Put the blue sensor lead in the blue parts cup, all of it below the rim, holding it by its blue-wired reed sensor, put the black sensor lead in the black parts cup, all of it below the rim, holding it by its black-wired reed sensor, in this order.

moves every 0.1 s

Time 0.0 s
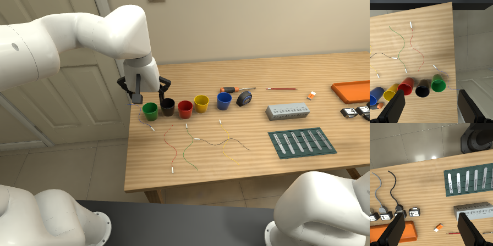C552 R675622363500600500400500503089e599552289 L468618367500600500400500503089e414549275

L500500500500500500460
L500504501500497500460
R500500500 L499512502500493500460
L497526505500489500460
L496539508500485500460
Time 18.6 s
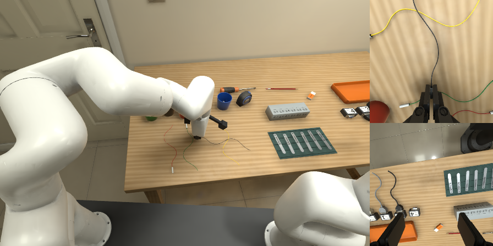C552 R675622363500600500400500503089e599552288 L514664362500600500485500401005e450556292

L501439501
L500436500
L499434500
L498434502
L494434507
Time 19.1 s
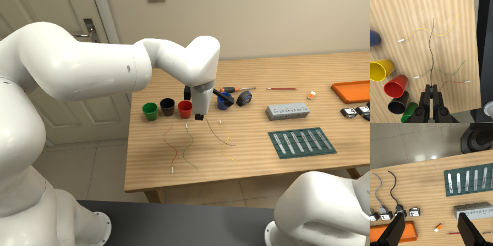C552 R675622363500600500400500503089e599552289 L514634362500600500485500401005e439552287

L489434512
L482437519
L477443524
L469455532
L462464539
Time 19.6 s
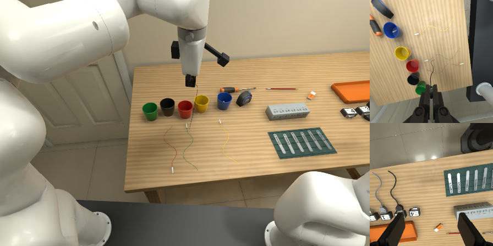C552 R675622363500600500400500503089e599552288 L504599373500600500485501401005e439552290

L457476544
L458485546e512510521
L464494542
L471499536500500500500
L473500531
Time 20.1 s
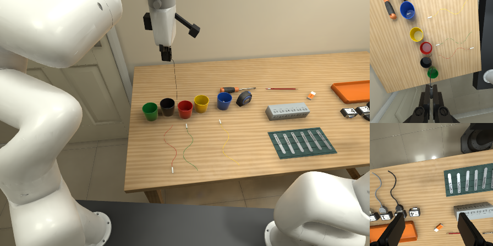C552 R675622363500600500400500503089e599552288 L485592393500600500485500401005e444557302

L473500526
L480500519
L487501513
L494501507
hold
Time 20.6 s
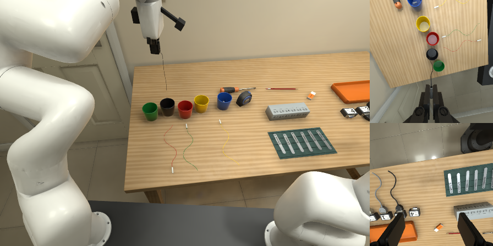C552 R675622363500600500400500503089e599552288 L474592404500600500485500401005e444561309

hold
hold
hold
hold
hold
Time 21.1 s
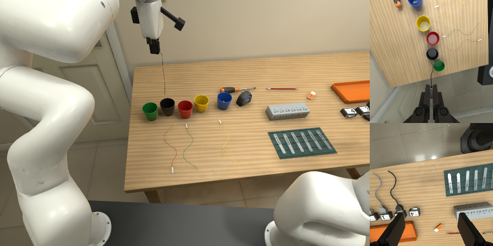C552 R675622363500600500400500503089e599552289 L474592404500600500485500401005e444561309

hold
hold
L500510500
L500522500
L501533499
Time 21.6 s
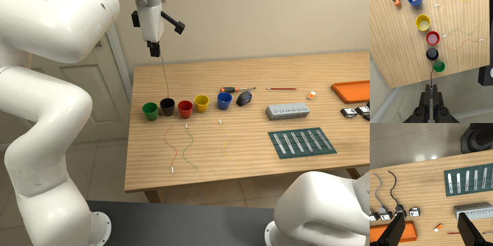C552 R675622363500600500400500503089e599552289 L474597404500600499486499401005e443560307

L502535496
L506534475
L508532459
L499529481
L484530517
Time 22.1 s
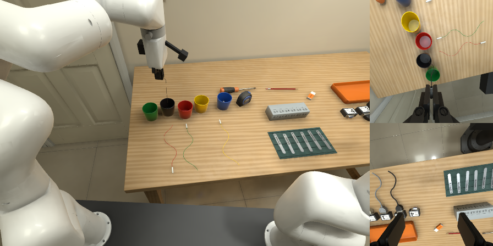C552 R675622363500600500400500503089e599552289 L476614395500600501485501401005e436553295

L478531537
L484528537
L497529521e514511515
L505530505
L511528492
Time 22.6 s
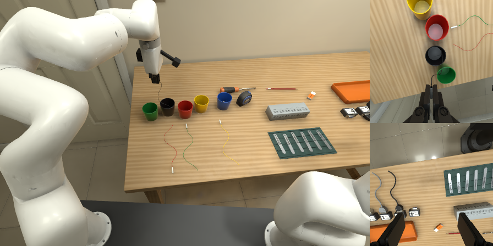C552 R675622363500600500400500503089e599552289 L470630407500600499485499401005e443559305

L508529488
L503529491
L498527499
L498527505
L505526506
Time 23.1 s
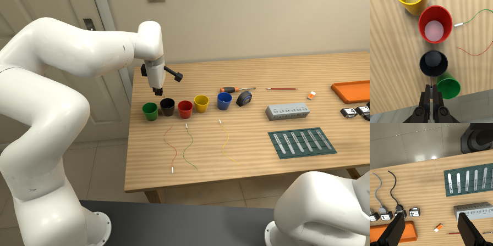C552 R675622363500600500400500503089e599552289 L472646405500600500486500401005e445559305

L517525497
L524524487
L519525488
L506526496
L498525500
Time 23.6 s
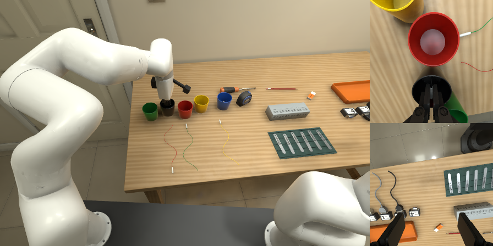C552 R675622363500600500400500503089e599552288 L479659402499600500485500401005e449562306

L500520500e507505503
L501514500
L499511500
L500504501
hold
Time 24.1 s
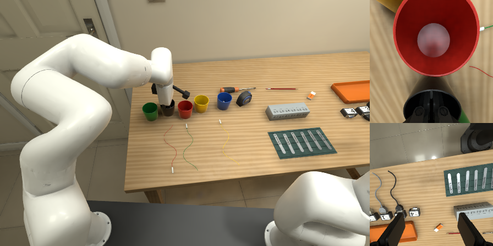C552 R675622363500600500400500503089e599552288 L479666402500600500486500401005e451564308

hold
hold
L499500500500500500510
L499500500500500500507
hold
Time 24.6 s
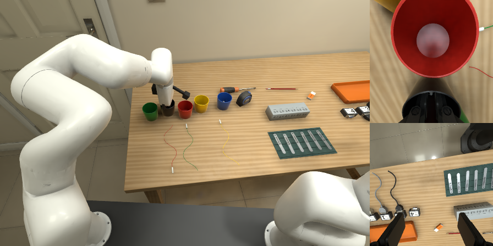C552 R675622363500600500400500503089e599552289 L479666402500600500485500401013e451564308

hold
L500499500
L501493500
L501484500
L501469501
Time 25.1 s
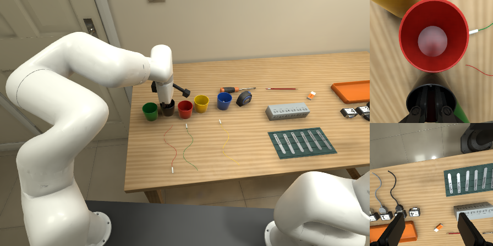C552 R675622363500600500400500503089e599552289 L479662402500600500485500401013e451563307

L500457500
L500449501
L500449500500500500537
L499455500
L499464500
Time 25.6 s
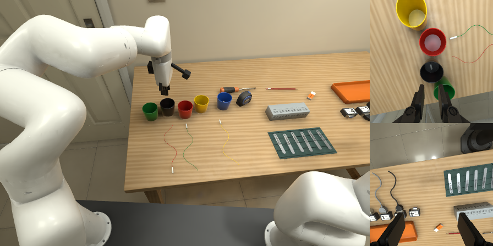C552 R675622363500600500400500503089e599552289 L479637402501600501485501401034e444558302

L500477500
L500486500
L499495500
hold
hold
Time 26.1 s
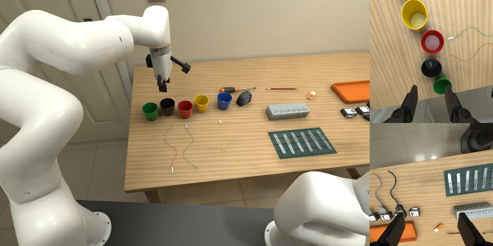C552 R675622363500600500400500503089e599552289 L479631402500600500485501401050e443557302

L501500500
hold
hold
hold
hold
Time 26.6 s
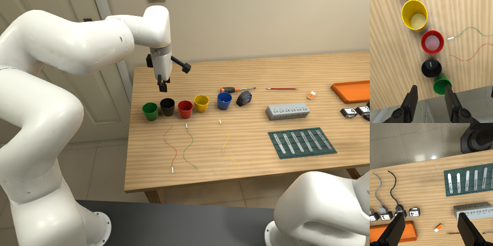C552 R675622363500600500400500503089e599552289 L480631402500600500485500401050e443557302

hold
hold
hold
hold
hold
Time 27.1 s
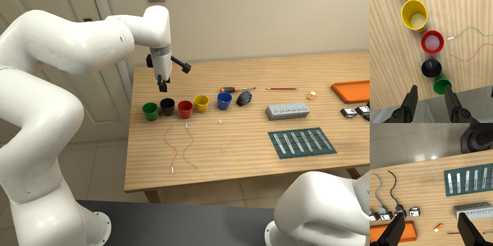C552 R675622363500600500400500503089e599552289 L479631402500600500485500401050e443557302

hold
hold
hold
hold
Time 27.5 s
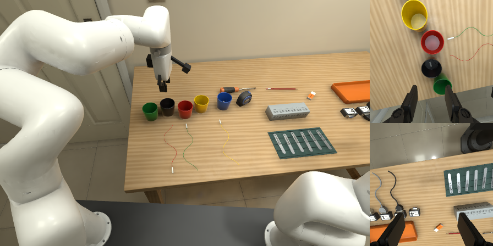C552 R675622363500600500400500503089e599552289 L479631402500600500485500401050e443557302

hold
hold
hold
hold
hold
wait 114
done
